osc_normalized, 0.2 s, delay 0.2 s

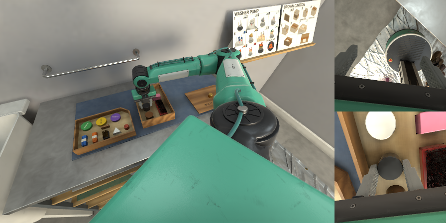R 495 -356 55, 13 -7 -99, -49 -87 0, 43. L 447 306 345, 0 0 -100, 0 -100 0, 110. Base. Head -50 50. Camera 90 -69 573, 42 -48 -77, -76 -64 -1

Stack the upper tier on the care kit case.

[0.003, 0.002, 0.025, 0.000, 0.000, 0.000, 0.01, 0.000, 0.000, 0.000, 0.000, 0.000, 0.000, -1.00, 0.000, 0.000, 0.000, 0.000, 0.000]
